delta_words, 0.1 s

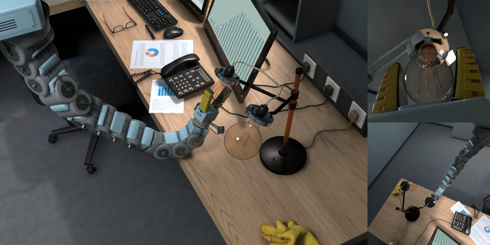R 98 1255 1317, 44 -87 21, 66 47 59, 81. Base. Camera 1541, -2 73 68, 100 3 0

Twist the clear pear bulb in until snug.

R left 1 tipnear 11 cw 23 tipright 5 close 1 B500500500
